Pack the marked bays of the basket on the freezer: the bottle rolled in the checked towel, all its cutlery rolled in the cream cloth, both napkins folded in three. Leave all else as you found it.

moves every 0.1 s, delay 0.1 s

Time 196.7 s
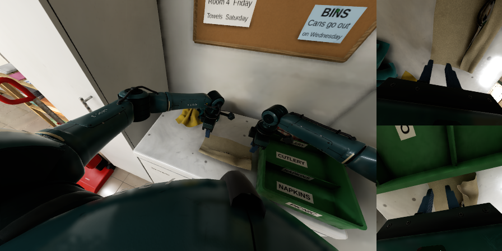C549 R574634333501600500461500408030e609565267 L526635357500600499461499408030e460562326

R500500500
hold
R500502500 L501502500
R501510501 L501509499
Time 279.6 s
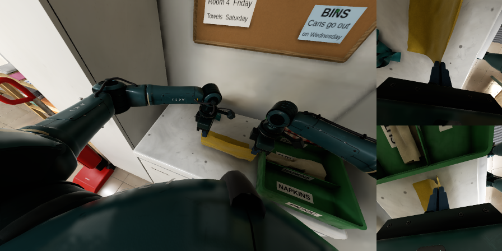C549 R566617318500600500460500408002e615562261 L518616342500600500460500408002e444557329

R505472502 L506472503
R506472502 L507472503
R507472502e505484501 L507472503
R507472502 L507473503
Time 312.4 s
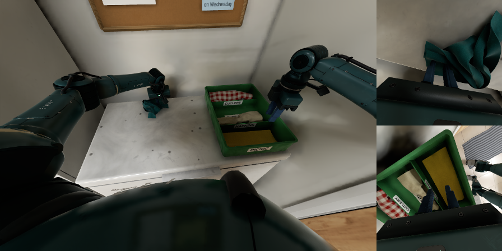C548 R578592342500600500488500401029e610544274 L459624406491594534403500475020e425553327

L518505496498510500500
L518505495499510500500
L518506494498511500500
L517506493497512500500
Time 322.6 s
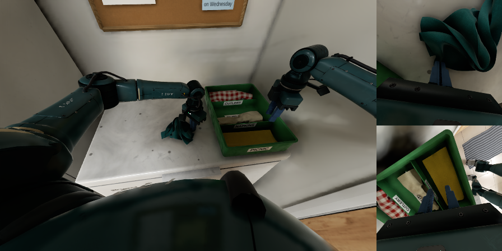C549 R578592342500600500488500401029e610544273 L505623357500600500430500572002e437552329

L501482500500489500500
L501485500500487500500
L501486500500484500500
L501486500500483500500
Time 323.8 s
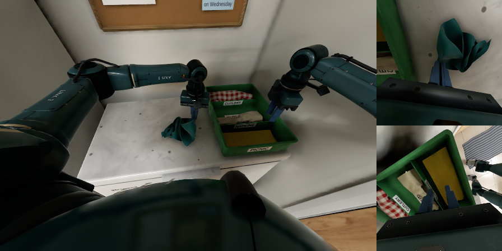C549 R578592342500600500488500401029e610544273 L506605357500600500400500509002e436546330

L501492499500482500500
L501493500500483500500
L501496500500489500500
hold
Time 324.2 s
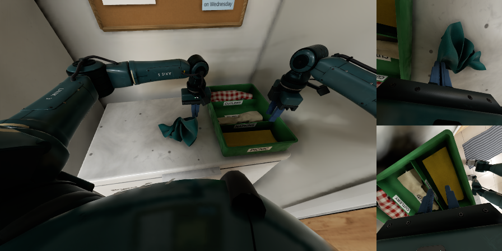C549 R578592342500600500488500401029e610544273 L506602357500600500401500484002e436545330

hold
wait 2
B500499504
B501497516
B503495532
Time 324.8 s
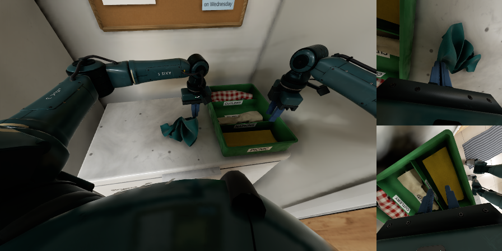C548 R578592342500600500488500401029e610544273 L506602357500600500402500483002e436545331

B505492548
B506490560
B506489568
B506489571
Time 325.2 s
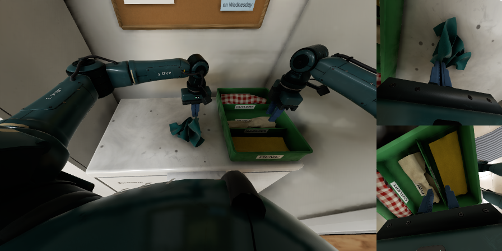C549 R578592342500600500488500401029e609544276 L506602357500600500402500483002e434545329

B506488571
B506489565
B505491553
B503494539
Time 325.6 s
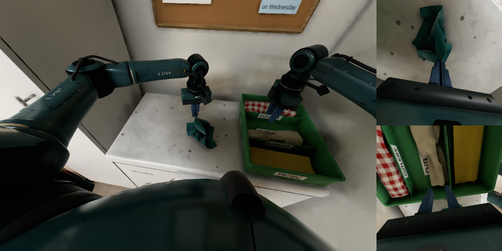C549 R578592342500600500488500401029e610544275 L506602357500600500402500483002e434545329

B501497523
hold
hold
hold
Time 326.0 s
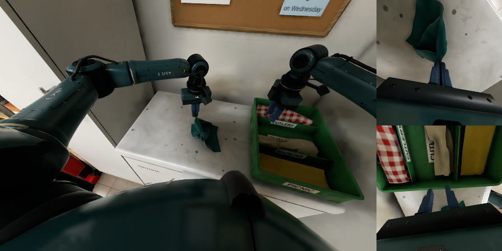C549 R578592342500600500488500401029e610544273 L506602357500600500401500483002e436545331

hold
hold
hold
R489503499500499500500 L499499499499493498500
R477506498500498500503 L498498498497485496500
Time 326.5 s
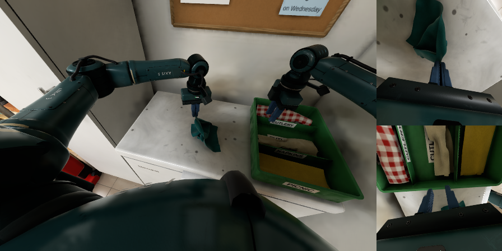C549 R578592342500600500488500401029e610544274 L506602357500600500402500482002e435545330

R470508497500497500500 L496498498496482495500
R472509497500498500505 L496498499496482495500
R473510497500498500500 L497498498497482495500
R473510496500497500500 L497498498497482496500
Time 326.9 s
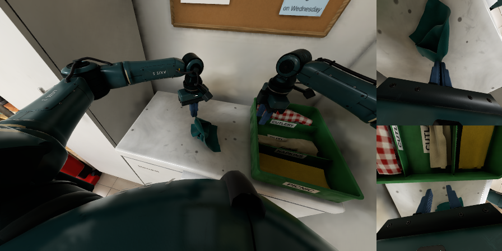C549 R566596340500600500492500400034e606547277 L505601356508600496410505458002e430546329

R472511495500497500500 L497499498497482495500
R474512495500498500500 L497499498496482495500
R474512495500498500500 L497499497495483496500
R475513495500497500500 L497498498495483496500
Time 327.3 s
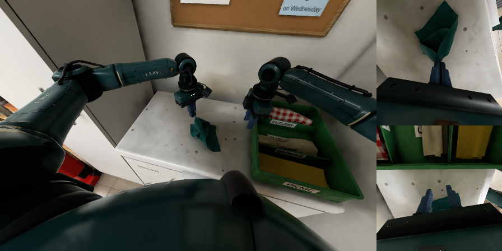C549 R555600338500600500495500400034e602550280 L504600355516599494424508435002e426547328

R475514494500497500500 L497498498495484497500
R475515494500497500503 L497499497495484497500
R475516494e490506505 L497499497494485497500
R476518493500498500500 L496499497494485497500
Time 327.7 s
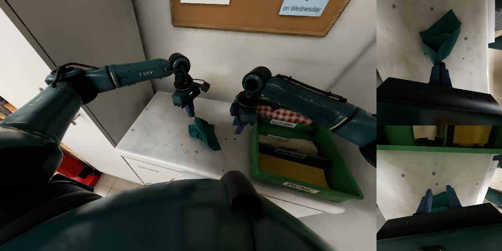C549 R545606335500600500499500400037e597553282 L502600354522597491442506419002e422549327

R477518493500497500500 L496498497494485497500
R476520492500497500500 L497499497495484497500
R477520492500498500500 L497499497495484496500
R479519492500498500500 L497499498495486497500
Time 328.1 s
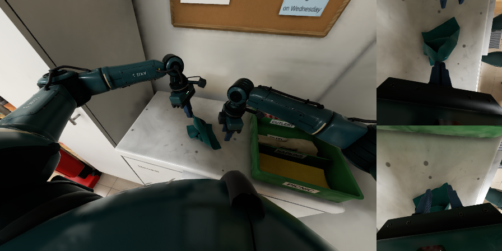C549 R533615332500600500503500400037e592557284 L501599352530595490464501407002e417550325

R487512495 L498499499496491498500
hold
hold
hold
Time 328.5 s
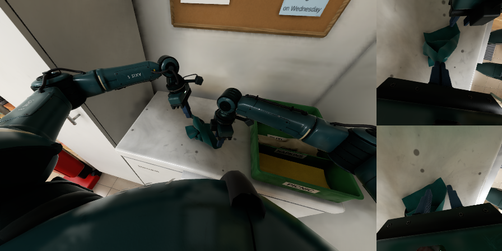C549 R530618330500600500504500400037e590559285 L500599352533594489472498404002e415550324

R500500500
R500501500500498500500
R500504503500493500500
R499507505500487500500
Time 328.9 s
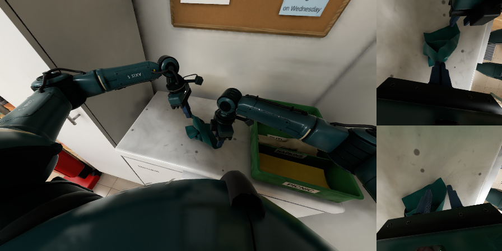C549 R530619331500600500508500400037e590559285 L500599352533594489472498404002e416550324

R499509506500484500500
R499509505500484500500
R499510504500487500500
R499510503501491501500
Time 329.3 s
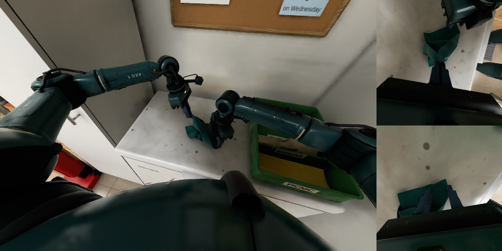C549 R530623333500600500530500404037e588560285 L500599352533594489472498404002e416550324

R499511502501494501500
R500510501500496500500
R500507501
hold
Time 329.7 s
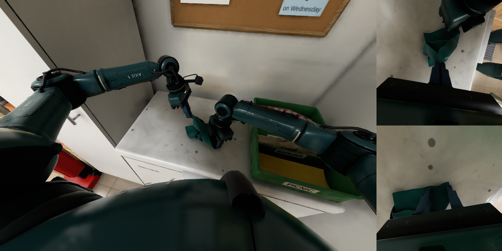C549 R530627333500600500536500407037e587562285 L500599352533594489471498404002e416550324

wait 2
R500500500
R500502500
R500504500
R500504500
